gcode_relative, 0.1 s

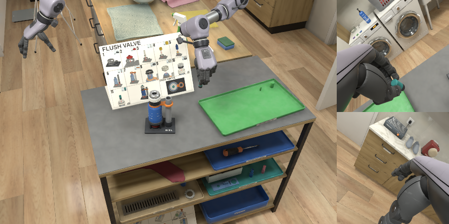R 704 -141 1159, 0 0 -100, 87 -50 0, 96, tips 15 -12 123, 26 105 124, 5 106 125, -16 106 122, -40 102 103. L 333 436 1085, 1 1 -100, -53 -85 -1, 8, tips 15 -35 123, 22 -60 125, 5 -57 125, -12 -43 56, -28 -40 51. Base. Camera 1226 1050 1916, -55 -48 -68, -66 75 0

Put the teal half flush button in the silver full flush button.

T2 G91 G1 X19.9 Y-17.1 Z3.6 A0.0 B0.2 C-4.1 S0.0
